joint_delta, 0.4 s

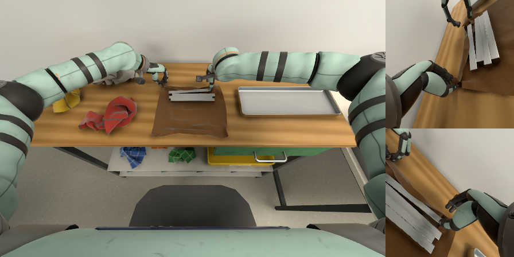R joints 82 43 -82 94 64 -72 102, 579 -69 895, 3 7 -100, 100 5 3, 27, tips 12 19 104, 18 60 105, 3 59 105. L joints 70 47 -67 74 101 -49 -3, 610 134 867, 2 -2 -100, -63 78 -3, 0, tips 13 -36 102, 19 -47 105, 4 -45 103. Torso joints 248. Base. Head 0 55. Camera 127 0 1354, 47 0 -88, 0 -100 0

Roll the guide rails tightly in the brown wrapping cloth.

R502538490483528646264501t500500500i500500500m500501500 Lt502491496i498509497m500500500 B500500500 E499500
